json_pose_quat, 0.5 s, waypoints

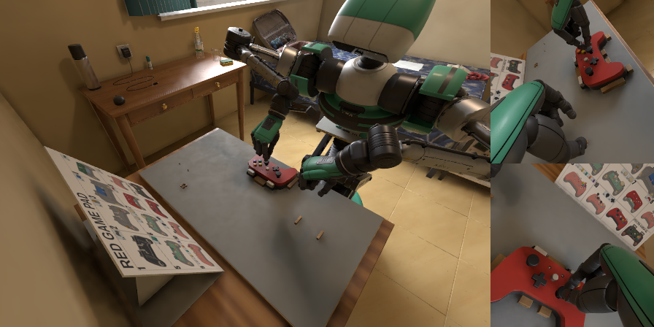R 450 -128 81, 0 0 -100, 100 -2 0, 0, tips 15 43 125, 17 54 126, 7 44 69, -10 41 61, -22 40 55. L 505 73 116, 0 0 -100, -15 99 0, 17, tips 15 -25 124, 16 -70 125, 6 -44 74, -10 -41 66, -21 -40 60. Base. Camera 913 213 564, -54 -52 -67, -68 73 -2
{"right": {"position": [0.450, -0.128, 0.081], "rotation": [0.000, 0.715, 0.699, -0.001], "gripper": 0.000, "thumb": [0.015, 0.043, 0.125], "index": [0.017, 0.054, 0.126], "middle": [0.007, 0.044, 0.069], "ring": [-0.010, 0.041, 0.061], "little": [-0.022, 0.040, 0.055]}, "left": {"position": [0.505, 0.073, 0.116], "rotation": [0.001, 0.077, -0.997, -0.001], "gripper": 0.017, "thumb": [0.015, -0.025, 0.124], "index": [0.016, -0.070, 0.125], "middle": [0.006, -0.044, 0.074], "ring": [-0.010, -0.041, 0.066], "little": [-0.021, -0.040, 0.060]}, "base": [0.000, 0.000, 0.000]}

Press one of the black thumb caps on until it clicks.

{"right": {"position": [0.447, -0.130, 0.062], "thumb": [0.016, 0.048, 0.123], "index": [0.018, 0.048, 0.124], "middle": [0.007, 0.044, 0.068], "little": [-0.021, 0.039, 0.055]}, "left": {"position": [0.505, 0.073, 0.117], "index": [0.015, -0.070, 0.125]}}
